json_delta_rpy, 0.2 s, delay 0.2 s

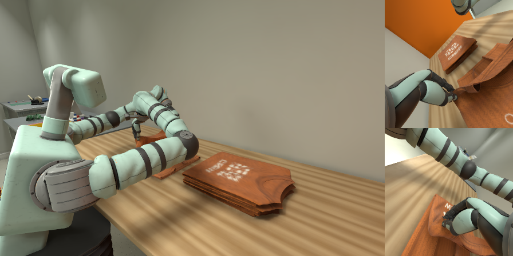R 438 124 148, 0 -3 -100, 5 100 -3, 0, tips 14 39 102, 18 48 105, 5 47 105. L 656 170 150, 1 -5 -100, -29 95 -5, 0, tips 15 -35 104, 18 -47 107, 3 -38 102. Base. Camera 116 -733 437, 57 78 -27, 80 -60 -4

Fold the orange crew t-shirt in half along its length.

{"right": {"position": {"x": 0.3, "y": -0.8, "z": 0.0}}, "left": {"position": {"x": 0.3, "y": -0.8, "z": -0.1}}}
